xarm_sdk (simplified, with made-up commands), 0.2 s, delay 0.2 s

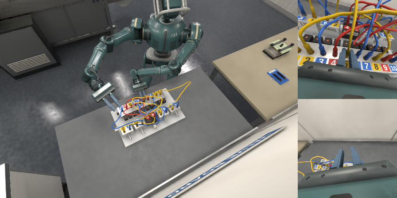R 730 -223 1266, 57 71 -40, 78 -62 0, 23. L 489 -115 948, 79 41 -46, 47 -89 0, 11. Base. Camera 1060 -34 1955, -50 -4 -87, -10 100 1
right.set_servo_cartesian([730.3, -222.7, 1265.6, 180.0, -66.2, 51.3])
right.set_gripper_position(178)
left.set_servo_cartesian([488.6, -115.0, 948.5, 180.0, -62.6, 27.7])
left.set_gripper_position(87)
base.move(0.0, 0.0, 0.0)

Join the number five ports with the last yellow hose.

right.set_servo_cartesian([729.8, -222.1, 1266.4, 179.9, -66.2, 51.4])
right.set_gripper_position(247)
left.set_servo_cartesian([488.0, -114.6, 949.6, 180.3, -62.0, 27.5])
left.set_gripper_position(180)
base.move(0.0, 0.1, 0.0)
